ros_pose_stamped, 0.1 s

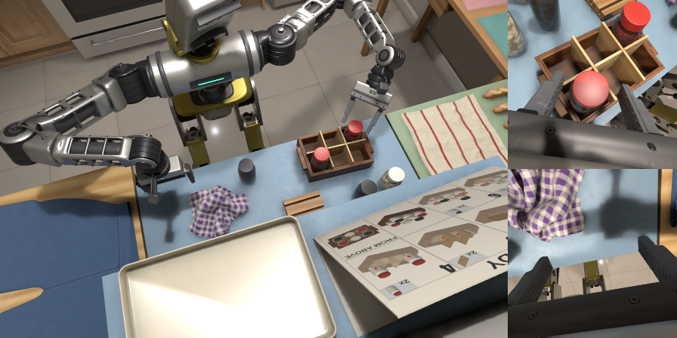R 327 -188 981, 0 0 -100, 0 -100 0, 110. L 286 399 947, 48 -51 -71, -72 -69 1, 69. Base. Camera 713 -22 1849, -38 7 -92, 28 96 -4
right_pose: {position: {x: 0.3266, y: -0.1875, z: 0.9813}, orientation: {x: -1.000, y: 0.000, z: 0.000, w: 0.000}}
right_gripper: {position: 0.1100}
left_pose: {position: {x: 0.2862, y: 0.3989, z: 0.9466}, orientation: {x: 0.853, y: -0.361, z: 0.347, w: 0.150}}
left_gripper: {position: 0.0690}
base: {forward: 0.0000, left: 0.0000, turn_left: 0.000}

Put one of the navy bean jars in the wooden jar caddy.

right_pose: {position: {x: 0.3266, y: -0.1875, z: 0.9814}, orientation: {x: -1.000, y: 0.000, z: 0.000, w: 0.000}}
left_pose: {position: {x: 0.2891, y: 0.4026, z: 0.9733}, orientation: {x: 0.856, y: -0.361, z: 0.340, w: 0.145}}
